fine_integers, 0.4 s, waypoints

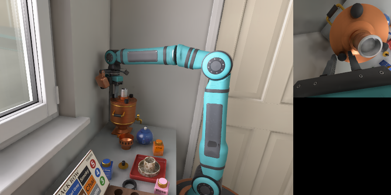R 666 93 241, 0 0 -100, -100 8 0, 35. Camera -66 806 558, 54 -79 -30, -81 -58 8
66640,9340,24080,21281,-23061,-24,3459

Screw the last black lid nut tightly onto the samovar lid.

66631,9284,24116,23380,-20916,-23,3459
